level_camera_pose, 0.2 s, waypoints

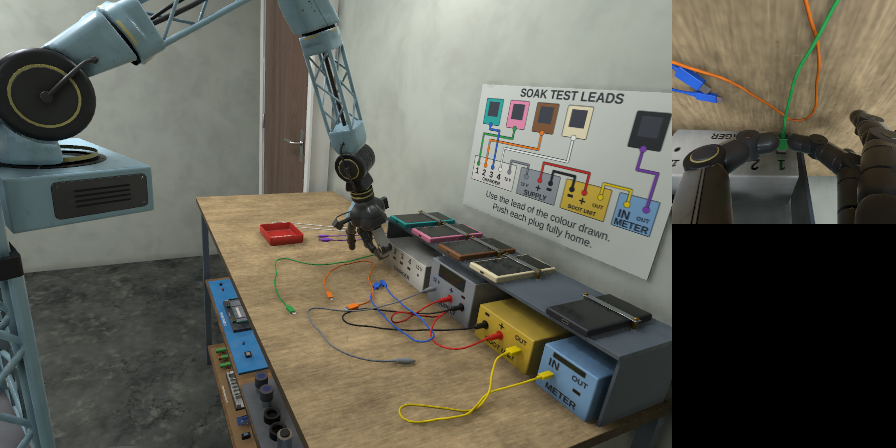R 143 446 1094, 30 94 18, -43 -4 90, 8, tips 0 -18 158, 30 94 176, 0 14 161, -30 95 176. Base. Camera 489, 2 32 95, 100 -7 0
R536611524530594518457496590008t500500500i500500500m500500500r500500500 B500500500

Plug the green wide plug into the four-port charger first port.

R537612524530594518457497590000t500511493i500501500m500482489
